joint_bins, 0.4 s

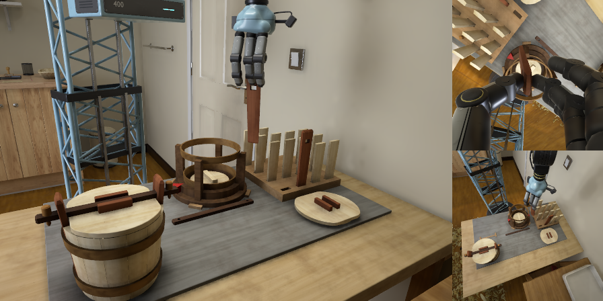R joints -34 47 -37 117 55 33 30, 636 45 375, 2 1 -100, 29 -96 0, 7, tips 0 -17 176, 30 37 178, 0 14 178, -30 36 178. Torso joints 865. Base. Camera 1130 -681 471, -59 73 -34, 77 63 3

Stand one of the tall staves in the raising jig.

144 112 121 169 163 117 140 0 128 128 128 128 128 128 128 128 128 128 128 128 128 128 128 128
